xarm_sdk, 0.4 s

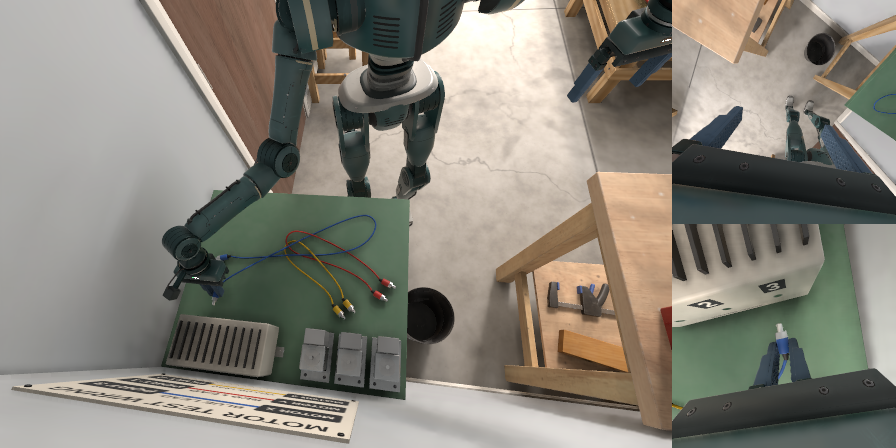R 473 -617 47, 30 -10 -95, -34 -94 0, 15. L 374 283 371, 0 0 -100, 0 -100 0, 110. Base. Camera 718 -259 838, -41 0 -91, 22 97 -10
right.set_servo_cartesian([473.1, -617.1, 47.3, -179.8, -18.5, -19.7])
right.set_gripper_position(114)
left.set_servo_cartesian([374.3, 283.3, 370.6, -180.0, -0.1, 0.1])
left.set_gripper_position(850)
base.move(0.0, 0.0, 0.0)

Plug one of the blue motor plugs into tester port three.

right.set_servo_cartesian([495.4, -631.2, 48.6, -180.0, -17.5, -18.7])
right.set_gripper_position(2)
left.set_servo_cartesian([374.4, 283.2, 370.6, -180.0, 0.0, 0.1])
